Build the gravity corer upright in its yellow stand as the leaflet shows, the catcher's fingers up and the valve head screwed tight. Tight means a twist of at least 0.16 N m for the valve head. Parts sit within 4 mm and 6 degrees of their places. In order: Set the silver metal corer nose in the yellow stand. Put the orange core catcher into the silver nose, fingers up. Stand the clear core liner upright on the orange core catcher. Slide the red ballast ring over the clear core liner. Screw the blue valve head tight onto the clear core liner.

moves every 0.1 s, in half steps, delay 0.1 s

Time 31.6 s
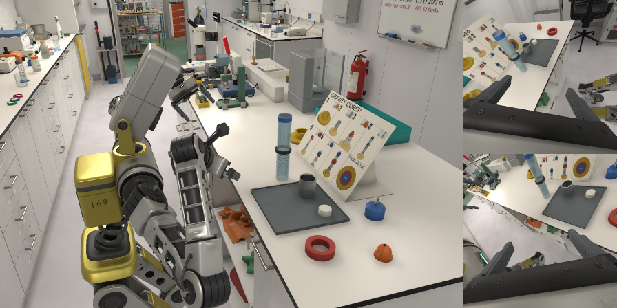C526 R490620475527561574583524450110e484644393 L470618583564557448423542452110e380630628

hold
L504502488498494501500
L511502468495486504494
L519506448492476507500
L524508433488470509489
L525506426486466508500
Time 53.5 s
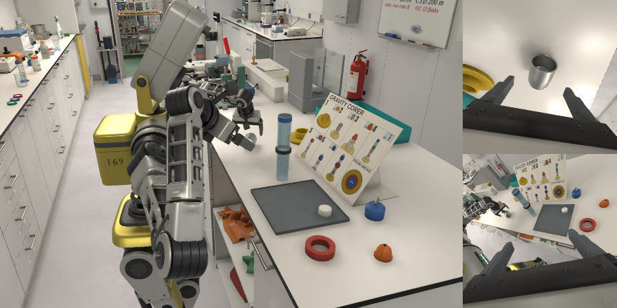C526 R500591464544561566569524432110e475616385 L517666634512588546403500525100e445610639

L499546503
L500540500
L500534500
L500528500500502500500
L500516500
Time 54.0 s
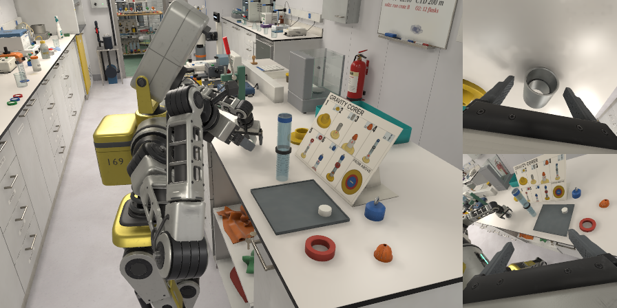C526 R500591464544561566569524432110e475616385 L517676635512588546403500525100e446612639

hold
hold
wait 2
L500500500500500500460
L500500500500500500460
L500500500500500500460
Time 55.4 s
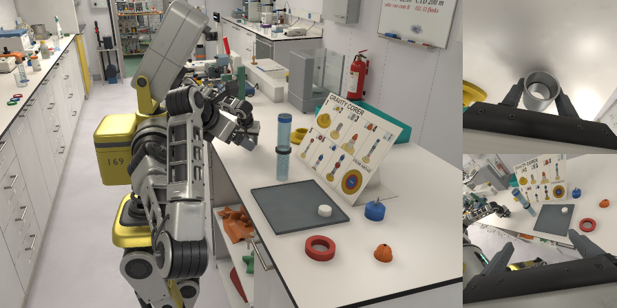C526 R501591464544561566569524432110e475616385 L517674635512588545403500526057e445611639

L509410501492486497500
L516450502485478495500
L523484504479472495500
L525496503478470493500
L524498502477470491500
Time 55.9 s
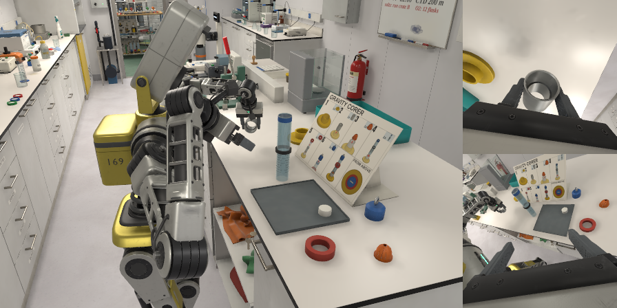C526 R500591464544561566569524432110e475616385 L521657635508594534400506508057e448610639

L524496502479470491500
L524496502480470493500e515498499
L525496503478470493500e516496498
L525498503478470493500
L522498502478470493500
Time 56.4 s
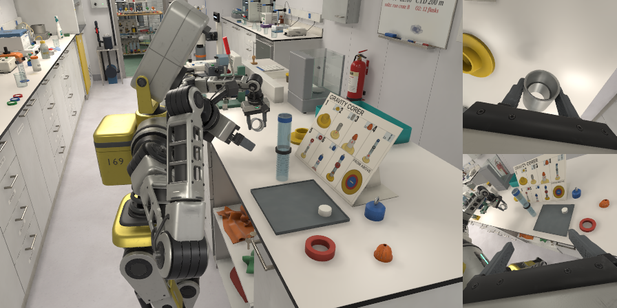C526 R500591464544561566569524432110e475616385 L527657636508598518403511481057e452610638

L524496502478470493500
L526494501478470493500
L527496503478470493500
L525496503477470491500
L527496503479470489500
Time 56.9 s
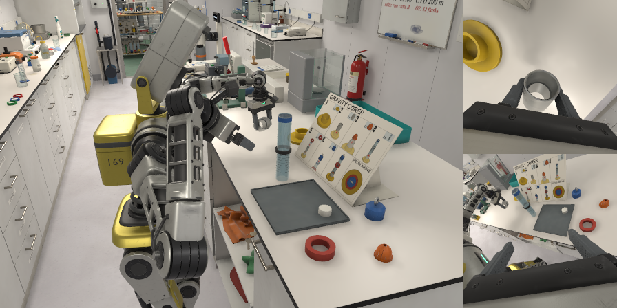C526 R501591464544561566569524432110e475616385 L534657637512599498414509449057e456611637

L527494505481470488500
L527494505482470487500
L530494506484470485500
L530494506485470482500
L529494508487468482500
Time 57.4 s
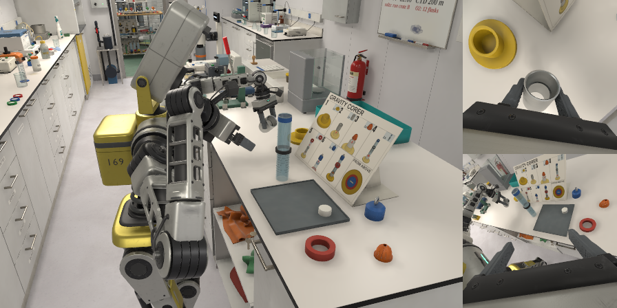C526 R500591464544561566569524432110e475616385 L541657638525596487431508428057e456612637

L529492508488468481500
L531492508488470481500
L531492509491470478500
L530494510493470477500
L528492511495470476500
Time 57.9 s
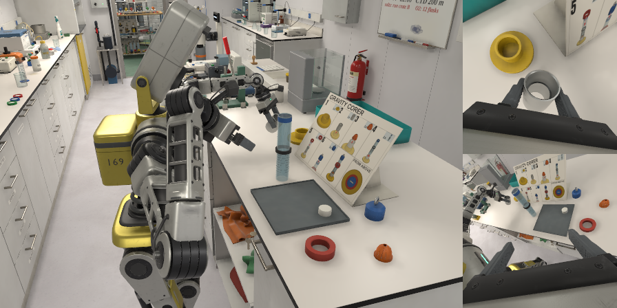C526 R501591464544561566569524432110e475616385 L550656641548587488459510409057e452612638

L528492511495470476500
L528492511495470476500
L528492511495470476500
L528490511495470476500
L526492512495470476500
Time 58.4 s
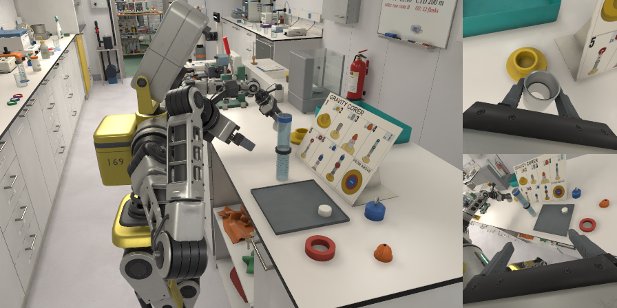C526 R500591464544561566569524432110e475616385 L558655644568573501488512401057e449612638

L526492512495470476500
L526492512495470476500
L526492512495470476500
L526490512495470476500
L531492514493470477500
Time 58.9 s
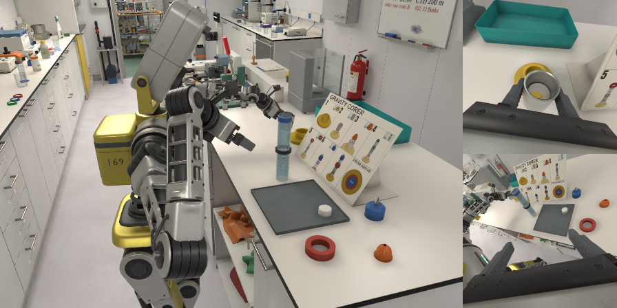C526 R500591464544561566569524432110e475616385 L565653647579559517515508401057e449614638

L541498519494474479500
L553504522496480484500e547528484
L562510521499488492500e561524479
L557510519
L544508515501498497500
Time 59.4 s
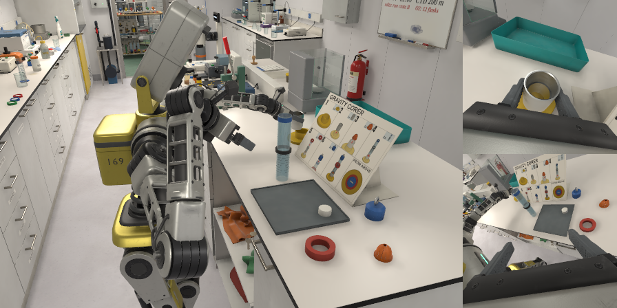C526 R500591464544561566569524432110e475616385 L577655652582547531535500406057e460620635

L528502511
hold
L503496501
hold
hold
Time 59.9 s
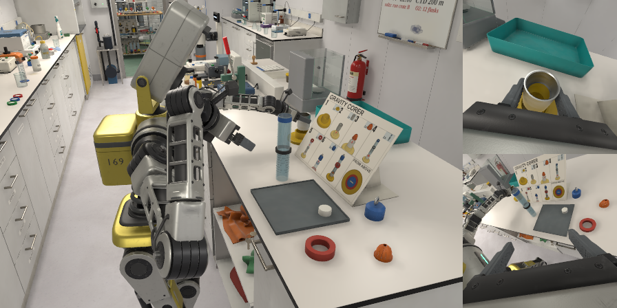C526 R500591464544561566569524432110e475616385 L584656655583546532536500407057e467622632

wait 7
L498496501
hold
hold
hold
L499498498
L499504498
L499508498
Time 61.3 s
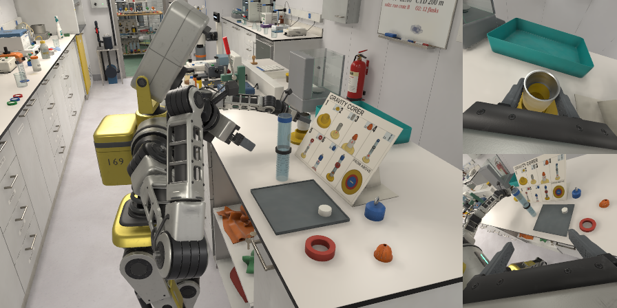C526 R501591464544561566569524432110e475616385 L584656655583546532536500407057e467622632

L497508499
L497508499
L497510499498500501500
L500510500
L500508500
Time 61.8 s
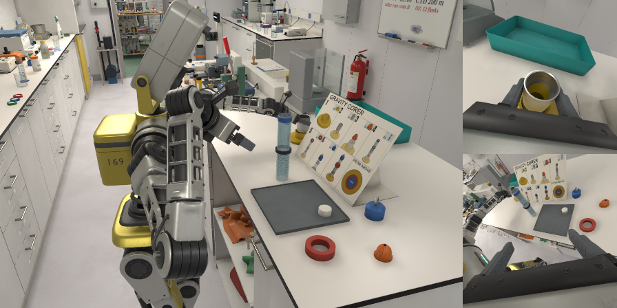C526 R500591464544561566569524432110e475616385 L583660655582547531536500407057e467624632

L499508498
L499508498
L499508498
L498508501
L498508501
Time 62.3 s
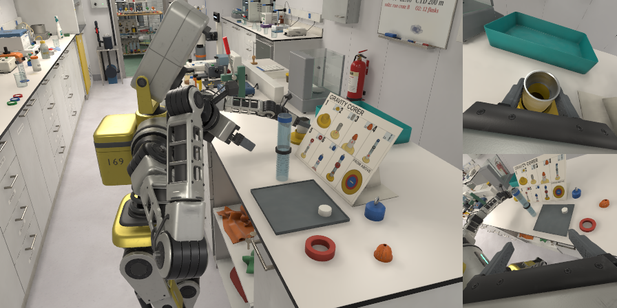C526 R501591464544561566569524432110e475616385 L584662655582547531536500407057e467625631

L500510500
L499510498
L497508499
L497506499
L500508500
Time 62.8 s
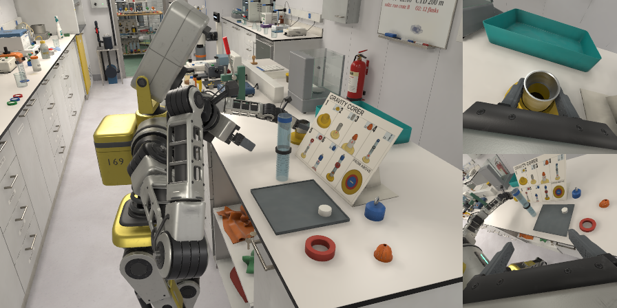C526 R501591464544561566569524432110e475616385 L583666655582547531536500407057e467626631

L500510500
L499510498
L499512498
L500500500500500500500
hold
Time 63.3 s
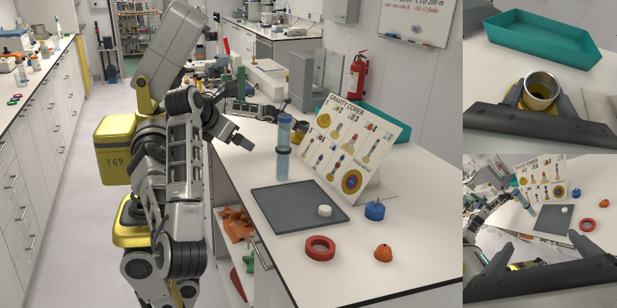C526 R500591464544561566569524432110e475616385 L584667655583546532536500407057e468627630

hold
hold
hold
hold
L500498500
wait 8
L500500500500500500519
hold
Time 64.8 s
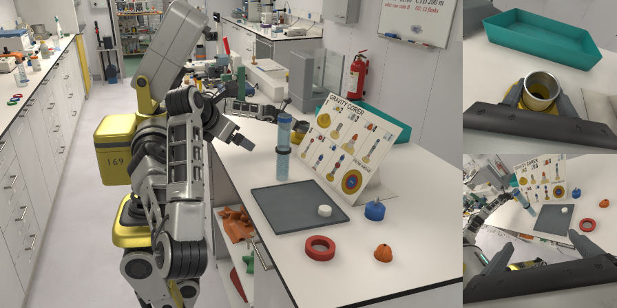C526 R500591464544561566569524432110e475616385 L584666655583546531536500407069e468627630

hold
hold
L490494495
L470476490
L452454482
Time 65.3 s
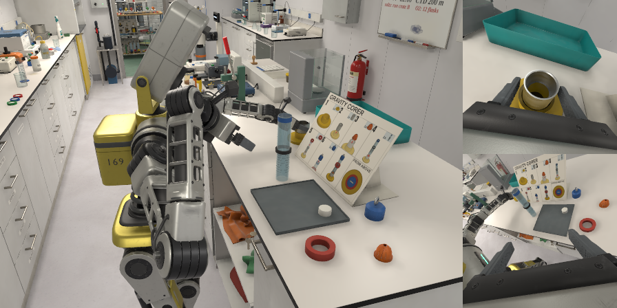C526 R501591464544561566569524432110e475616385 L581664654583546531536500407076e465626632

L442436471499498503500
L440424461499496503500
L446418454498494505500
L454416451498492505500
L457414450496490506500
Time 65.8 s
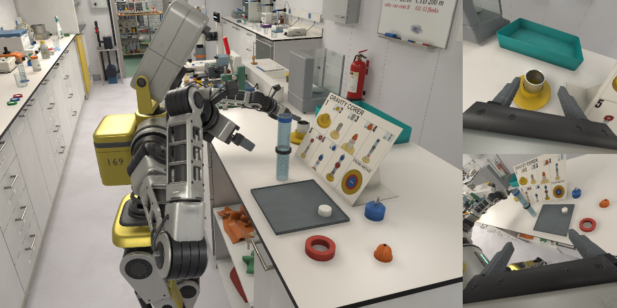C526 R500591464544561566569524432110e475616385 L567644643580549535540500408076e452616637

L457416448496490506500
L459414447496492506500
L459414447498492505500
L457414448498490505500
L457414448497490508500e530484495
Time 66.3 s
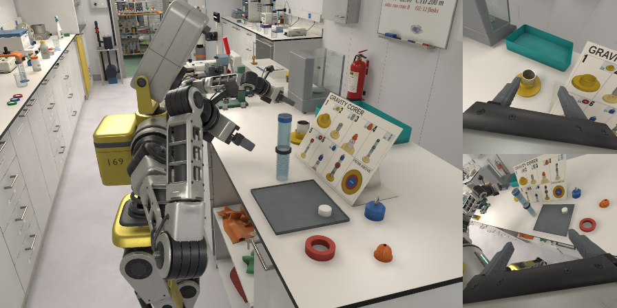C526 R500591464544561566569524432110e475616385 L555622629575553540548499412076e452612638

L459414447497492508500
L459414447496492506500
L456416446496490506500
L456414446498490505500
Re500498500 L458414445498492505500e565458473
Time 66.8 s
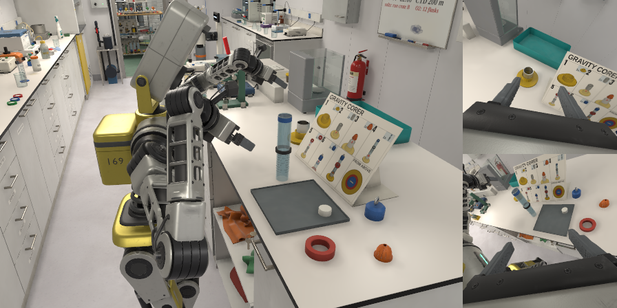C526 R500591464544561566569524432110e476616385 L544599615568558544555499416076e465607635

L462420450496492506500e548436475
L467430457498492505500e521416481
L471440462498494505500e493406488
L470442466498494505500e482404486
L469438463497494503500e477402479
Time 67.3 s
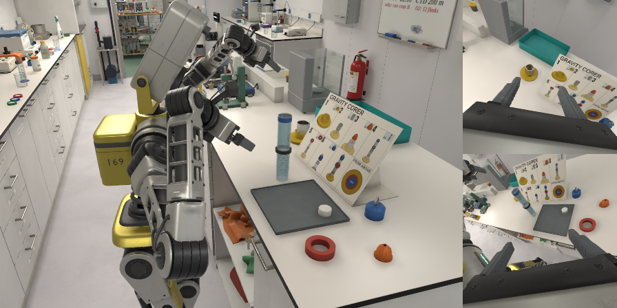C526 R500591464544561566569524432110e476616385 L535581604563562547560500420076e469586630

L469440465497494503500e476410475
L475452473499496503500e479434478
L484470485499496503500e487460483
L493488494e495482491
L499498498500500500500
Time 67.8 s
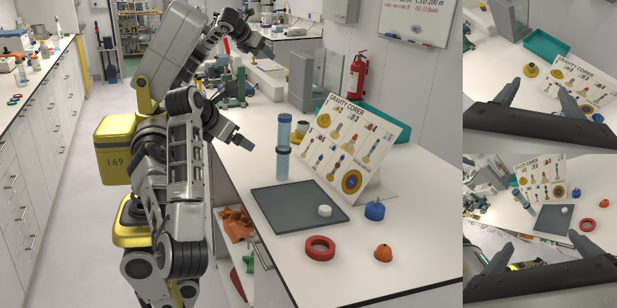C526 R500591464544561566569524432110e476616385 L530571598559565549564500423076e465571625

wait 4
L502500499
hold
hold
hold
B500500499
B500500493
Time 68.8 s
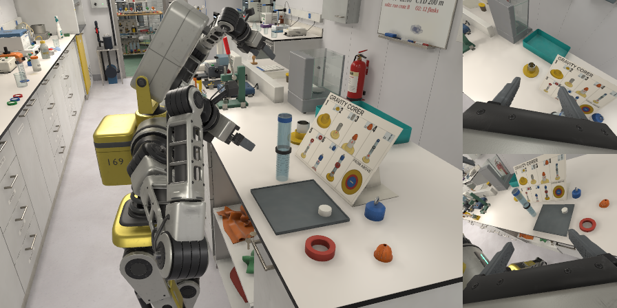C526 R500591464544561566569524431110e475616385 L530571598559564548563500422076e465571625

B500500484
B500500474
R499500498 L501500497 B500500465
B500500457
B500500449
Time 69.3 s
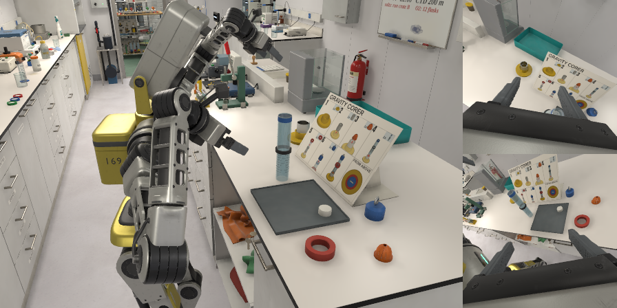C526 R495591457551561561561524425110e462616381 L539571587564564542555500416076e477571621

B500500441
B500500434
L499500498 B500500429
R499500498 B500500425
B500500421
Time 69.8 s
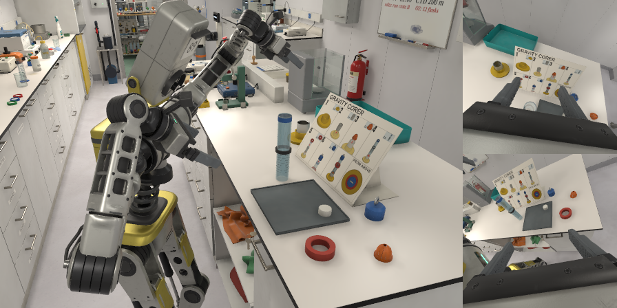C526 R481591442564561546541524412110e430616377 L555571558572564525532500405076e503571606

B500500419
B500500417
L500500500 B500500417
B500500418
B500500421
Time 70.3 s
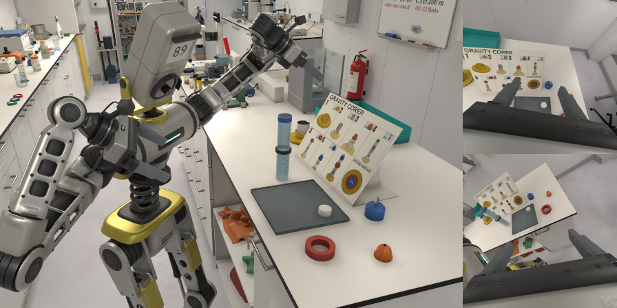C526 R458591430575561525512524404110e391616384 L564571518577564502502500400076e530571579

B500500424
B500500428
B500500433
B500500440
B500500447
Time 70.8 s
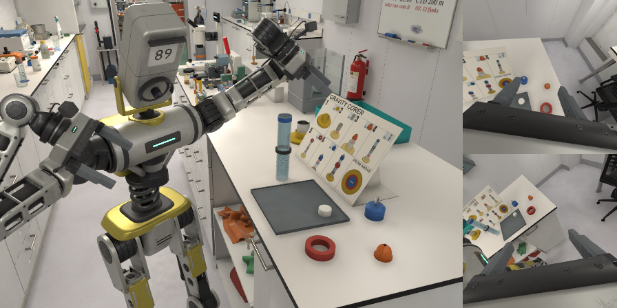C526 R437591426579561505487524404110e360616398 L562571483575564482477500403076e545571552

B500500454
L501500502 B500500463
R503500501 B500500472
B500500481
L501500502 B500500491
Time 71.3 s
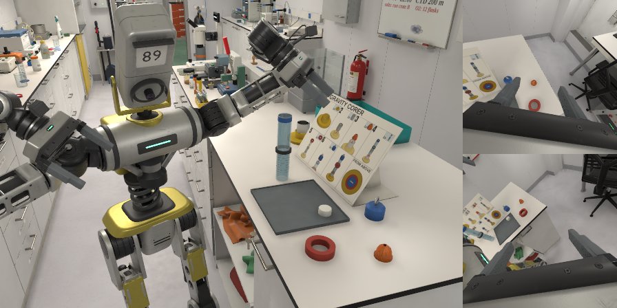C526 R427591426579561495475524406110e347616409 L558571467572564473464500407076e549571537

L501500502
hold
hold
hold
L509526496e504510511
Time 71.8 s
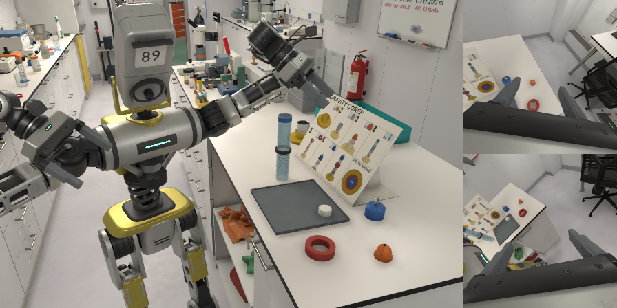C526 R427591426579561494475524406110e346616409 L558571467572564472464500407076e549571537

L523556493e511524517
L534582489e516540520
L538596488
L540602487
L540600487
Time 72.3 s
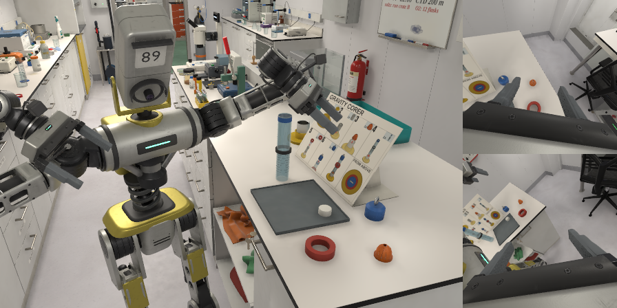C526 R427591426579561494475524406110e346616409 L566592464572564473464500407076e553581542

L540600487
L540602487
L540602487e508538514
L540600487e504528511
L540600487
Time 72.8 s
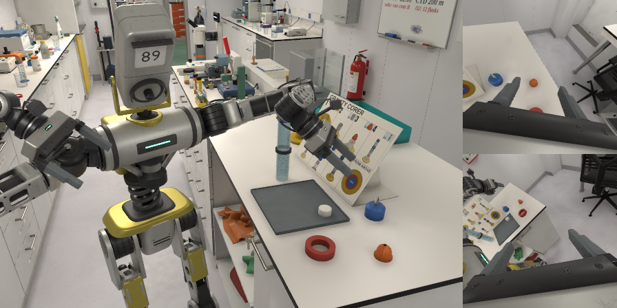C526 R427591426579561494475524406110e346616409 L577619461572564473464500407076e556592545

L540602487
L542602486
L540600487
L540600487
L540598487e505520479
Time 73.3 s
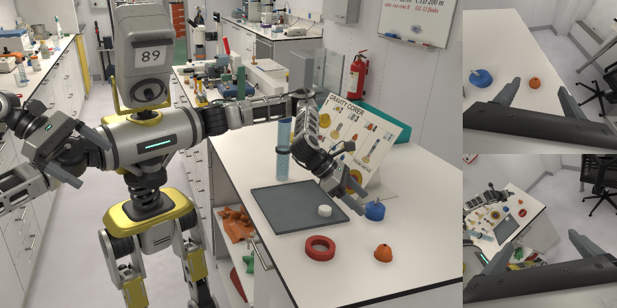C526 R427591426579561494475524406110e346616409 L588646458572564473464500407076e557600543

L538592488e505520474
L532580488e505520473
L524560491e503514480
L517538494
L507518497
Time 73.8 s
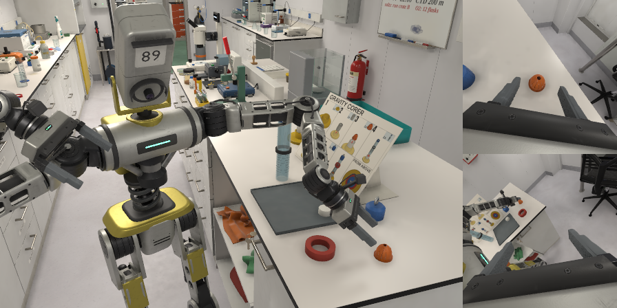C526 R427591426579561494475524406110e346616409 L596665455572564473464500407076e558604538

hold
hold
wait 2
L515510494
L529522491
L531528490
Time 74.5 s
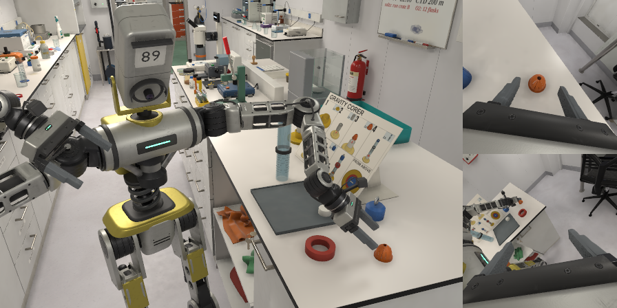C526 R427591426579561494475524406110e346616409 L598667454572564473464500407076e558605536

L527524492
L521520492
L517516494
L509508496
hold
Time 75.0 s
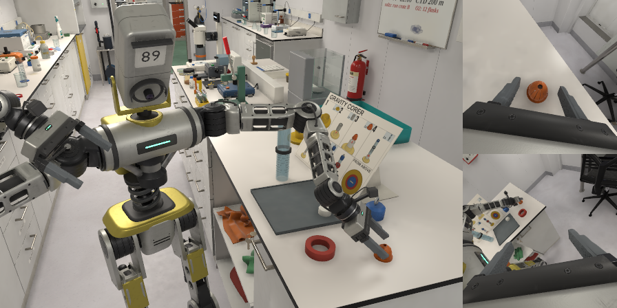C526 R427591426579561494475524406110e346616409 L604673453572564473464500407076e559607533

L500500500
hold
hold
L500500500500500500460
L500500500500500500460
L500500500500500500462
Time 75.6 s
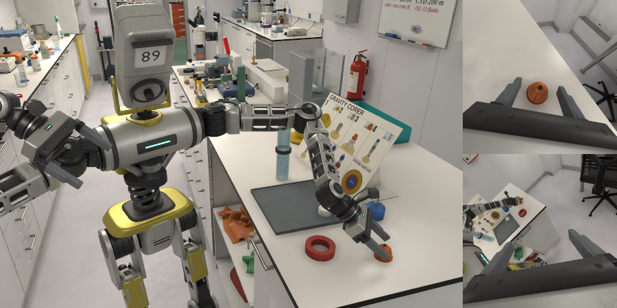C526 R427591426579561494475524406110e346616409 L604673453572564472464500407055e559607533

hold
L500486500
L500460500
L494430502500500500496
L486408503e497466527
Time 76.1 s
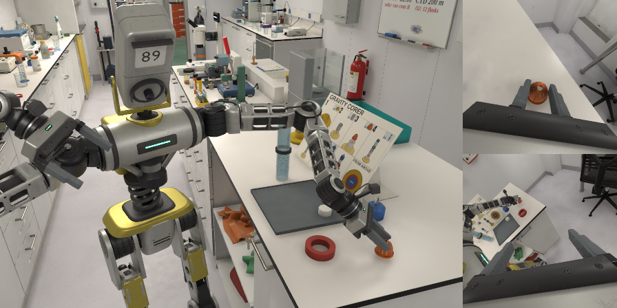C526 R427591426579561494475524406110e346616409 L604665453572564472464500407036e559605535

L481398507e496462523
L478396509
L476400509
L475398507
L475398507
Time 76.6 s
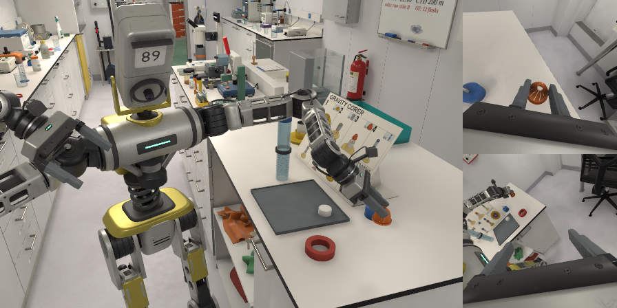C526 R427591426579561494475524406110e346616409 L598638455572564472464500407036e557597542

L475398507
L476398509
L473398508e494464500
L473398508e492460497
L475398507
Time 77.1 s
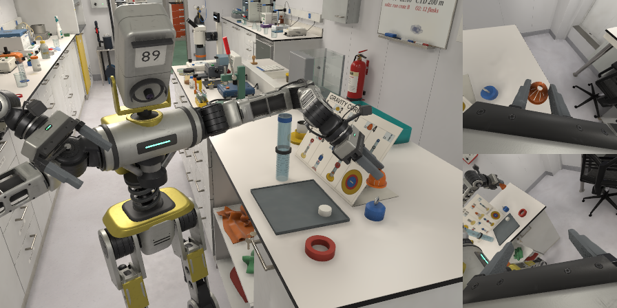C526 R427591426579561494475524406110e347616409 L591610457572564472464500407036e556589543

L476404509
L479412508
L482430505
L488452502
L493472503
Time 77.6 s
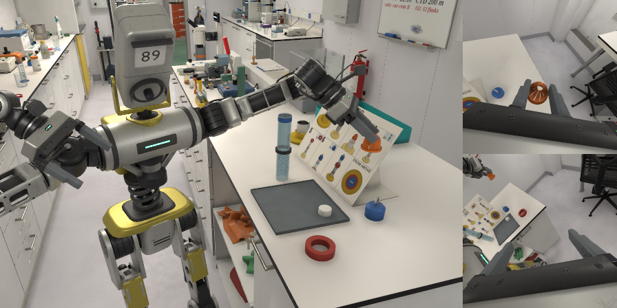C526 R427591426579561494475524406110e346616409 L585590458571564472464500407036e554582540

hold
L500496500
hold
hold
B500500503
B500500511
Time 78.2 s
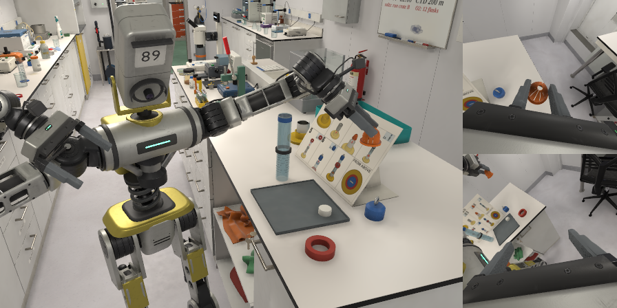C526 R427591426579561495475524406110e347616409 L585588459572564473464500407036e554581540

B500500523
B500500536
R503500501 L501500504 B500500548
L501500504 B500500557
B500500565
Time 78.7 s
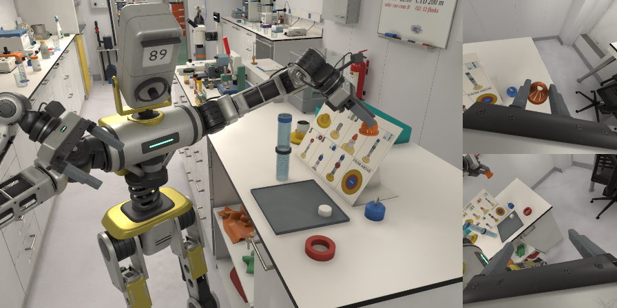C526 R439591426579561506489524404110e362616398 L591588482575564483478500402036e548581557

B500500571
L501500502500498500500 B500500576
B500500578
B500500578
R500500500 B500500576
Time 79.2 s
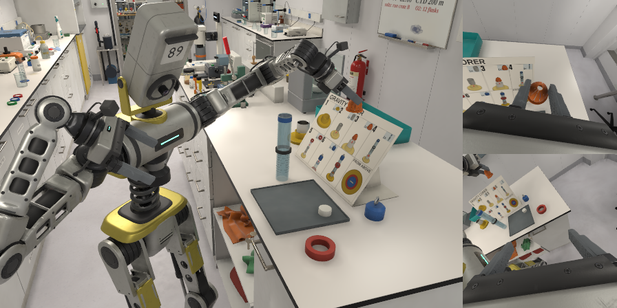C526 R461591432574561528516524404110e395616383 L592588527577564505506500400036e530581588

B500500572
B500500566
B500500558
L499500498 B500500548
B500500538
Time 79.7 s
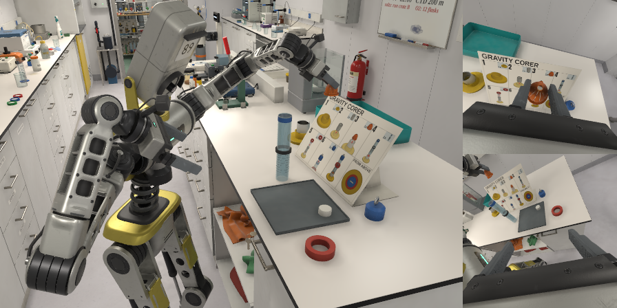C526 R478591441566561544537524410110e425616378 L583588564573564522529500404036e509581608

L501500497 B500500526
R499500498 L501500497 B500500513
L500500496
hold
hold
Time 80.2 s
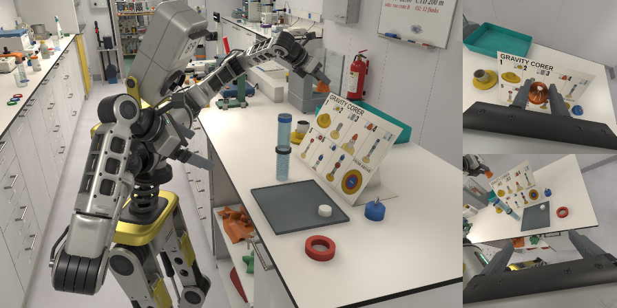C526 R481591443564561547542524412110e431616377 L580588570572564526534500406036e504581611

L501500502
hold
L500500500500502500500
hold
L500500500
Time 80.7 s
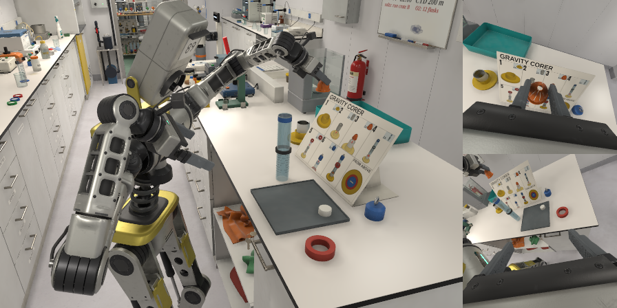C526 R481591443564561547542524412110e431616377 L580588570572564526533500406036e504581612

hold
hold
L498516522
L496534546500498500500
L494552569
L494562579500496500500
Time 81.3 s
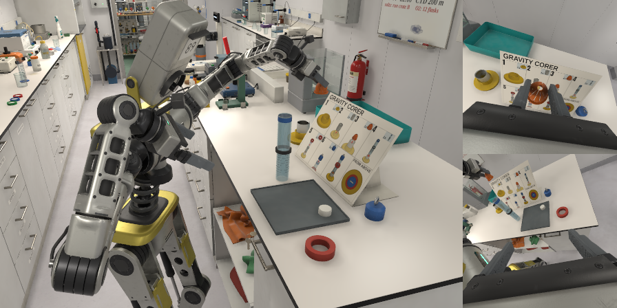C526 R481591443564561547542524412110e431616377 L579594579572564526534500406036e500587617

L493564584500496500500
L492564586500496500500
L492564586500496500500
L492564586500496500500
L492564585500496500500
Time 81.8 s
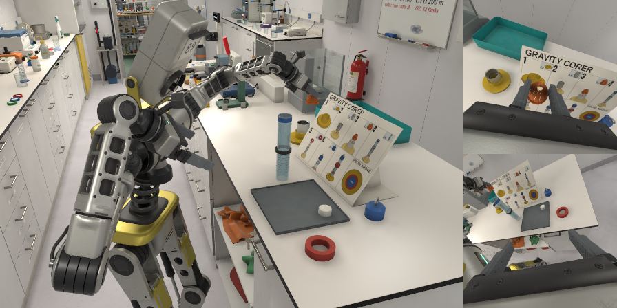C526 R481591443564561547542524412110e432616377 L577612602571564529537500407036e485601628

L492564585
L492564586500496500500
L494564586500496500500
L494564586500496500500e452536508
L492564586e455534506
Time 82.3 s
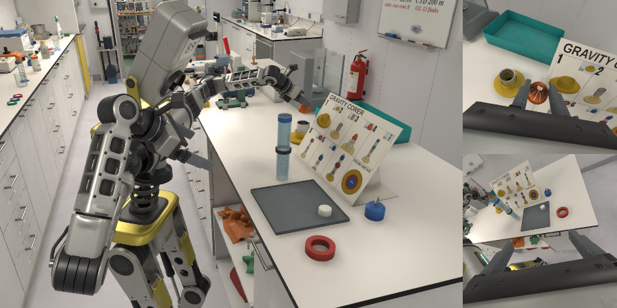C526 R481591443564561547542524412110e432616377 L575629625570564531541500409036e471611632

L492564585500496500500
L493564584
L504556578500496500500
L514550572
L527538560
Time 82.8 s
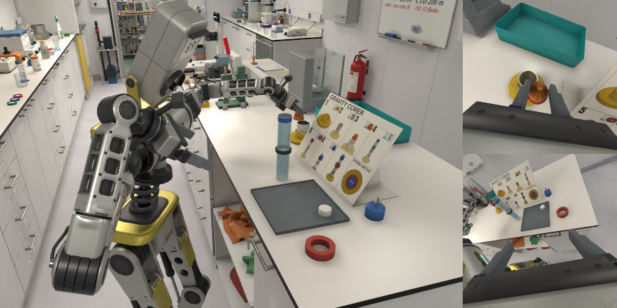C526 R481591443564561547542524412110e432616377 L575645646569564533543500410036e465614633

L536528549
L536518533
L530510523
hold
L505500502
